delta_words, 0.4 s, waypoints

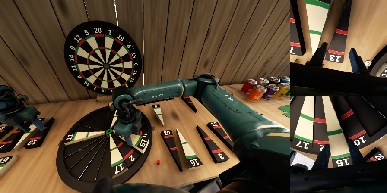R -52 387 234, 8 100 -4, 43 0 90, 42. L -548 409 295, 0 100 0, 98 0 18, 52. Base. Camera 1274, 0 58 81, 100 0 0

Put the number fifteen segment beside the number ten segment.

R left 4 down 25 away 3 close 6 L down 18 open 5 B500500500
